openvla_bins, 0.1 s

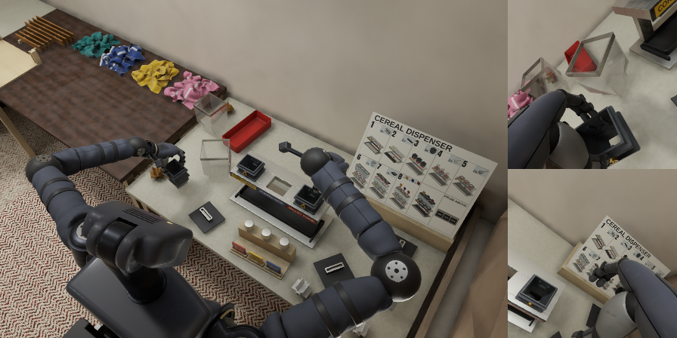R 206 30 1160, 4 62 79, 59 -65 48, 76, tips 15 1 124, 24 92 125, 6 92 125, -10 40 66, -21 39 59. L -312 -8 1554, 4 62 78, -71 57 -42, 55, tips 14 -12 124, 24 -82 125, 7 -83 126, -9 -41 57, -21 -40 52. Base. Camera 1337, -5 -62 -78

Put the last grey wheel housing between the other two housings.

128 128 128 128 128 128 204 128 128 128 128 128 128 128 128 128 128 128 128 128 128 128 138 123 114 128 127 127 108 128 128 128 128 128 128 128 128 128 128 128 128 128 128 128 128 128 128
